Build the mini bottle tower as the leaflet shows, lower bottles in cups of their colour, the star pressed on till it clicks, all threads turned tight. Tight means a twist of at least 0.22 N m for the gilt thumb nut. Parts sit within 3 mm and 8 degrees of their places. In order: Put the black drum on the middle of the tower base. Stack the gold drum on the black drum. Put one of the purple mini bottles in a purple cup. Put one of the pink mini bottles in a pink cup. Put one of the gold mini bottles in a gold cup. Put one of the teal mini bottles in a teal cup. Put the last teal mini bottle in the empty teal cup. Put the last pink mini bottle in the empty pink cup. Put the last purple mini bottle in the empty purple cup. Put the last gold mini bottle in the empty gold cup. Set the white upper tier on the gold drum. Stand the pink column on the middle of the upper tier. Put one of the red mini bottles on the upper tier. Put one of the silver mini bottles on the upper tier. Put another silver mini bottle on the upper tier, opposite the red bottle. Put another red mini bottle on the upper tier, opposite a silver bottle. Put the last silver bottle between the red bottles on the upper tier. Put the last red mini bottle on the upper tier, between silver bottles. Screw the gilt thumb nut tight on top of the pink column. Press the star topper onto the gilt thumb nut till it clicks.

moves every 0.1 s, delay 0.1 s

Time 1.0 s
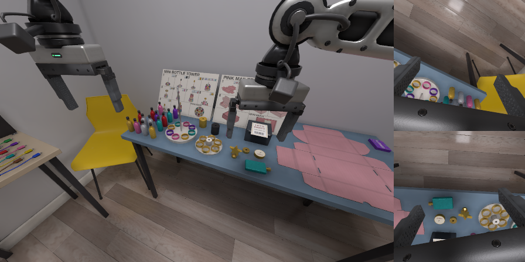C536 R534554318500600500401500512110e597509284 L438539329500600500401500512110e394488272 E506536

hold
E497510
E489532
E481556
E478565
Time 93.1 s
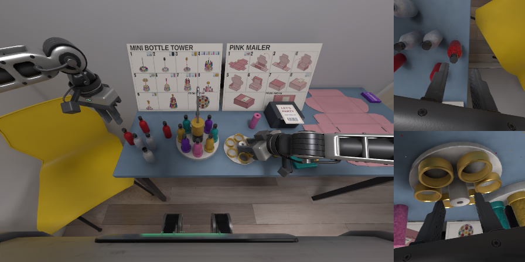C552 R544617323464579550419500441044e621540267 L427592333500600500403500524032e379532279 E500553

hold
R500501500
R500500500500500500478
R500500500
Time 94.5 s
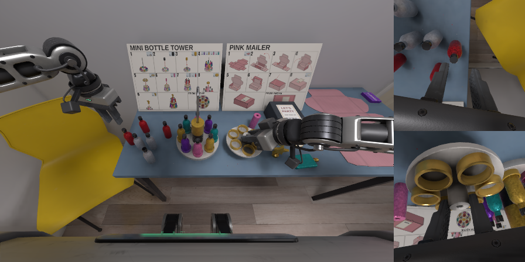C552 R544597324464579549419500441029e624531261 L427592333500600500403500524032e379532279 E500553

R500444500
R500445500
R499444500
R498444501
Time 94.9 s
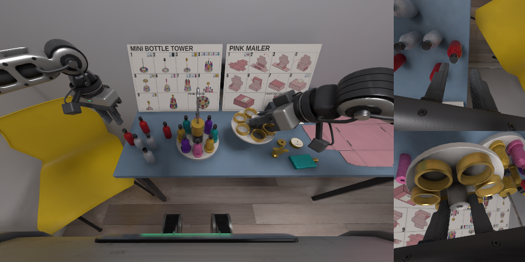C552 R544574323464579550419500441029e625526257 L426592333500600500403500524032e379533279 E500553

R496445502
R487448504e491476515
R476454505e485469524
R462467508e477466534
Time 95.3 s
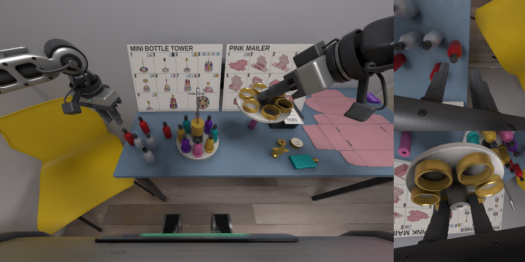C552 R540550324464579550419500441029e621516264 L426592333500600500403500524032e378533279 E500553

R452481511e469466541
R447492512
R446498512
R446500512
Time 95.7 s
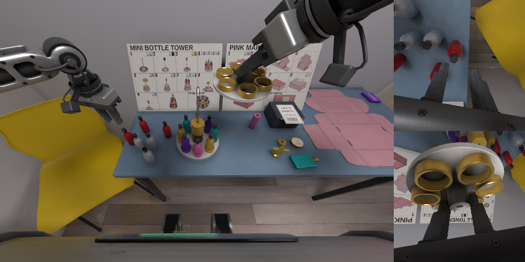C552 R520543329465579549419500441029e606503282 L427592333500600500403500524032e379533279 E500553

R450500511
R461502509e465489522
R474505506e475494514
R488508503e489500507
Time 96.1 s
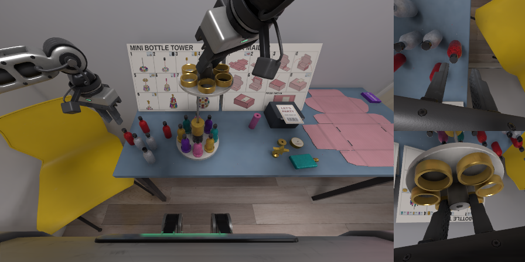C552 R501544334464579550419500441029e590498293 L427592333500600500403500524032e379533279 E500553

R496510501e497503504
R500507500
hold
hold
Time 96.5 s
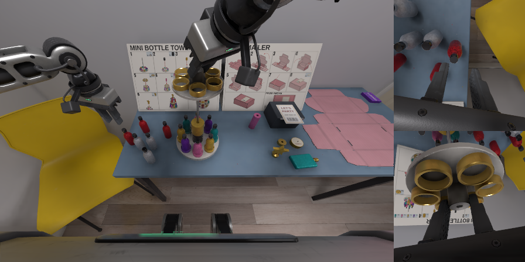C552 R499547334464579550419500441029e589499294 L427592333500600500403500524032e379533279 E500553

hold
R501500500
R501502500
R501504500
R500504500
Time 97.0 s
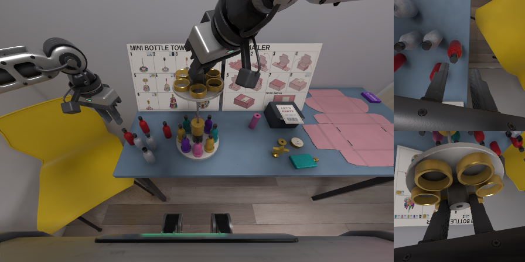C552 R499548334464579550419500441029e590499294 L427592333500600500403500524032e379533279 E500553

R500505500
R500505499
R500505500
R500504500
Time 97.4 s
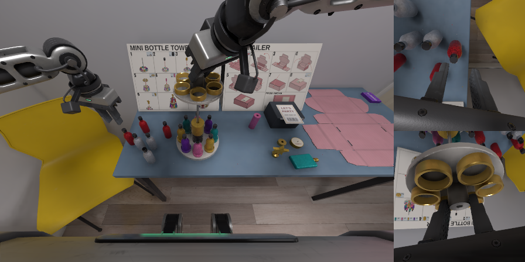C552 R499551334464579550419500441029e590500294 L427592333500600500403500524032e379533279 E500553

R500505500
R500505499
R500505500
R500505500
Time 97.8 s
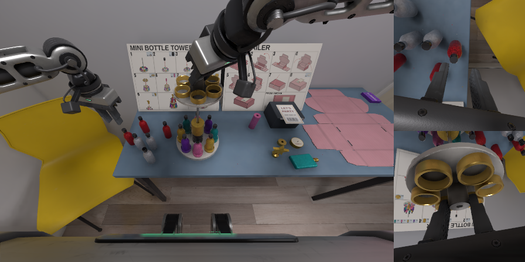C552 R499553334464579550419500441029e590501295 L427592333500600500403500524032e379533279 E500553

R500505500
R500504500
R500504500
R500505499
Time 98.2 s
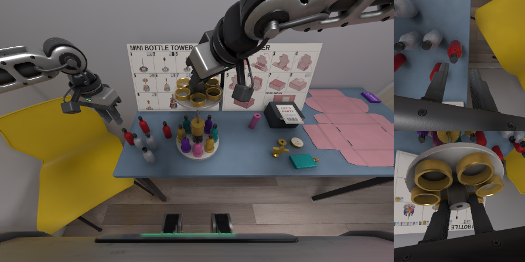C552 R499555334464579550419500441029e590502295 L427592333500600500403500524032e379533279 E500553

R500505499
R500504500
R500503500
hold
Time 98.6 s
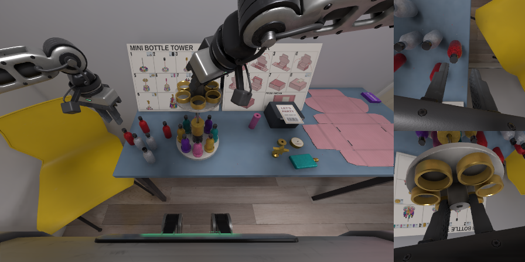C552 R499557334464579550419500441029e590503296 L427592333500600500403500524032e379533279 E500553

hold
hold
R500505500
R500512500
R500521500
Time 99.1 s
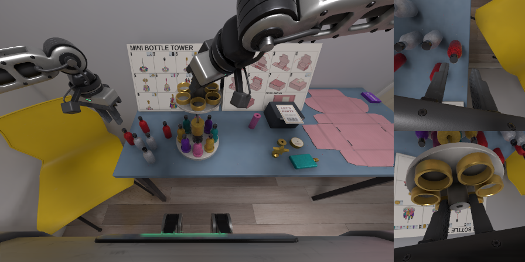C552 R499559334464579550419500441029e590504296 L427592333500600500403500524032e379533279 E500553

R500528500
R500533500e498513507
R501534500
R501534500
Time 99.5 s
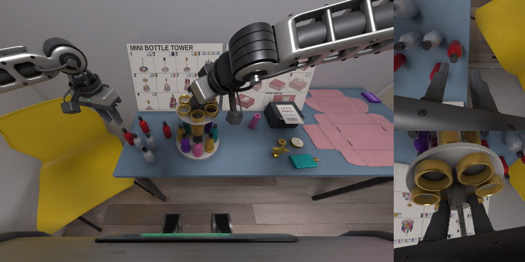C552 R499573334464579550419500441029e588511300 L427592333500600500403500524032e379533279 E500553

R500533500
R500525500
R500516499
R500509499
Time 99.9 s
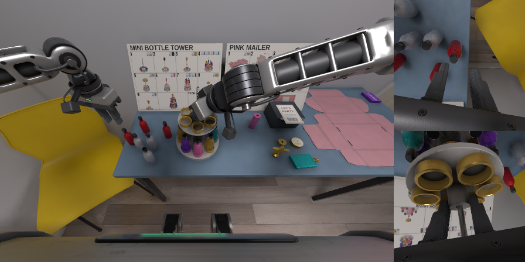C552 R499584334464579550419500441029e587518302 L427592333500600500403500524032e379533279 E500553

R501506500
R501503501
R500502500500500500513
hold
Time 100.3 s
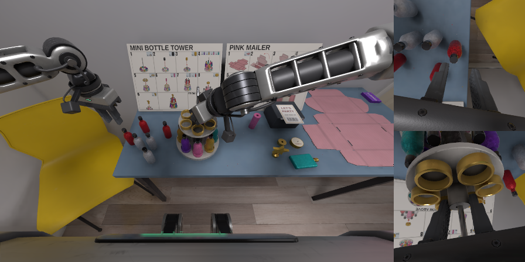C552 R499586334464579550419500441042e587519303 L427592333500600500403500524032e379533279 E500553

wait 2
R501499499
R503495497
R506489494500501500500
R510484490499501499500
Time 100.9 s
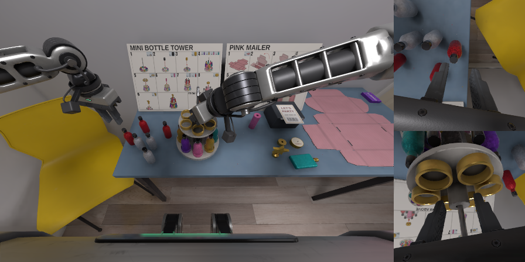C552 R500585333464579550419500441042e589518302 L427592333500600500403500524032e379533279 E500553

R515482490497502498500
R522490497494505497500
R529502506491508496500
R538512514489510495500
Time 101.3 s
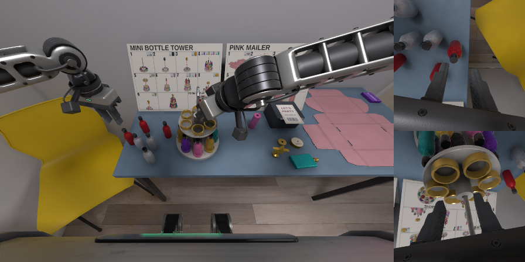C552 R506579330468582547417500445042e593514298 L427592333500600500403500524032e379533279 E500553

R545516519487510495506e518501487
R548517520487510495500e516502488
R548516520487510495500
R548517520487511495500
